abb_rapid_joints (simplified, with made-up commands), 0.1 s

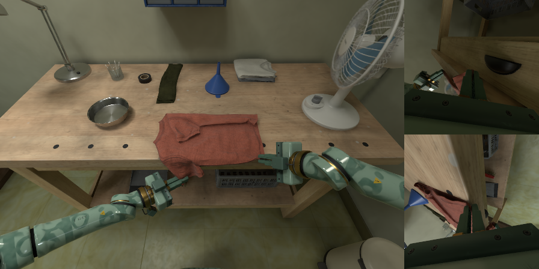R joints 35 63 -59 125 -158 49 134, 445 -195 892, 56 43 -71, -78 -1 -62, 5. L joints 25 40 -69 89 19 21 5, 424 64 796, 54 -82 -17, 84 55 0, 3. Torso joints 347. Base. Head 0 50. Camera 139 0 1379, 64 0 -77, 0 -100 0
T_ROB_R: MoveAbsJ [35.2,63.0,-58.9,124.7,-157.5,48.6,134.0], v10, fine, tool0;
T_ROB_R: g_MoveTo 5.0;
T_ROB_L: MoveAbsJ [24.9,39.9,-69.0,89.4,18.7,20.9,5.2], v10, fine, tool0;
T_ROB_L: g_MoveTo 2.5;
Set_torso [346.9];
Set_base [0.0,0.0,0.0];
Set_head [0.0,50.0];

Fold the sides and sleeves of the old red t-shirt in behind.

T_ROB_R: MoveAbsJ [35.4,62.6,-59.2,124.1,-157.0,48.8,133.7], v30, fine, tool0;
T_ROB_R: g_MoveTo 6.8;
T_ROB_L: MoveAbsJ [25.1,39.9,-69.1,89.4,18.8,20.8,5.3], v10, fine, tool0;
T_ROB_L: g_MoveTo 0.0;
Set_base [0.1,0.0,0.0];
